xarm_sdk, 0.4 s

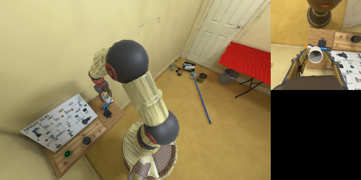R 486 -61 252, 0 0 -100, -7 100 0, 63. Base. Camera 22 133 951, 37 -47 -80, -78 -62 0
arm.set_servo_cartesian([486.2, -60.9, 252.0, 179.9, 0.0, -176.1])
arm.set_gripper_position(407)
base.move(0.0, 0.0, 0.0)

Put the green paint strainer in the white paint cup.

arm.set_servo_cartesian([486.3, -59.0, 276.5, 179.9, -0.1, -175.1])
